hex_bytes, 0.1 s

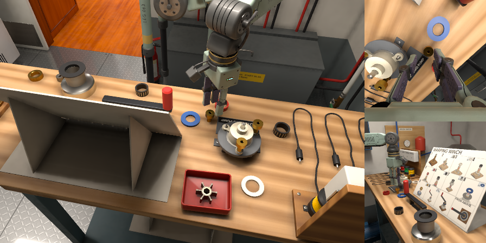R 97 513 491, 0 100 -1, -41 1 91, 35. Base. Camera 587, 1 77 64, 100 -2 0

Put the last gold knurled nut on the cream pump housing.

80981B8137F680678CB46800800800
